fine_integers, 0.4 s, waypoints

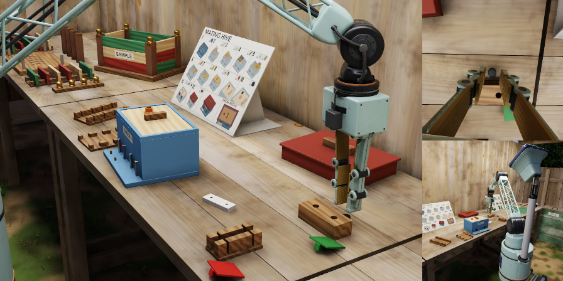R 323 -895 64, -1 -2 -100, -67 -74 2, 32. Base. Camera -807 -1092 634, 84 39 -37, 42 -91 0
32348,-89451,6411,29146,-11143,-24,3214,0,0,0

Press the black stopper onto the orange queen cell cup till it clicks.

32263,-89410,3485,29304,-11273,-73,3273,-6,3,2
